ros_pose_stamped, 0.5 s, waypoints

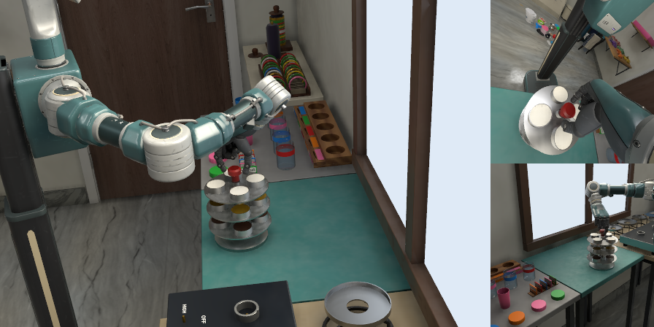R 420 -256 1003, 0 1 -100, -76 66 0, 27, tips 15 18 124, 15 76 126, 6 44 74, -10 40 66, -21 39 60. Base. Camera 23 -1631 1745, 26 85 -46, 94 -34 -9
pose: {position: {x: 0.4201, y: -0.2557, z: 1.0030}, orientation: {x: -0.415, y: 0.910, z: 0.003, w: 0.001}}
gripper: {position: 0.0271}
thumb: {thumb_x: 0.0151, thumb_y: 0.0177, thumb_z: 0.1241}
index: {index_x: 0.0149, index_y: 0.0760, index_z: 0.1256}
middle: {middle_x: 0.0061, middle_y: 0.0436, middle_z: 0.0741}
ring: {ring_x: -0.0095, ring_y: 0.0404, ring_z: 0.0660}
little: {little_x: -0.0210, little_y: 0.0393, little_z: 0.0596}
base: {forward: 0.0000, left: 0.0000, turn_left: 0.000}

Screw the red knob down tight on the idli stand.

pose: {position: {x: 0.4195, y: -0.2557, z: 1.0019}, orientation: {x: -0.588, y: 0.809, z: -0.002, w: 0.000}}
gripper: {position: 0.0024}
thumb: {thumb_x: 0.0152, thumb_y: 0.0251, thumb_z: 0.1243}
index: {index_x: 0.0151, index_y: 0.0638, index_z: 0.1257}
middle: {middle_x: 0.0061, middle_y: 0.0437, middle_z: 0.0742}
ring: {ring_x: -0.0095, ring_y: 0.0404, ring_z: 0.0655}
little: {little_x: -0.0213, little_y: 0.0393, little_z: 0.0594}
